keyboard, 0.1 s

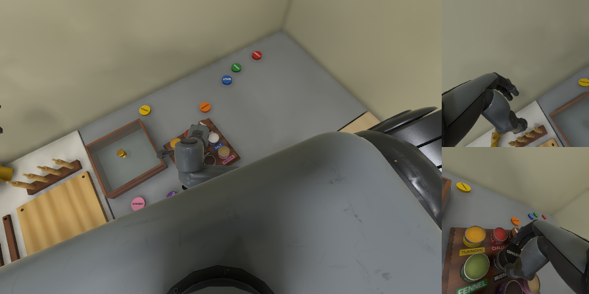R -85 651 269, 2 100 2, 10 -2 99, 44, tips 16 16 124, 26 76 124, 6 76 124, -13 42 57. L -533 380 222, 1 100 1, 56 1 -83, 53, tips 17 -12 124, 27 -81 125, 6 -81 125, -13 -41 66. Base. Head -23 69. Camera 749, 0 93 36, 100 0 0

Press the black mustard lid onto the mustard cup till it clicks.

R> x15 L> x1
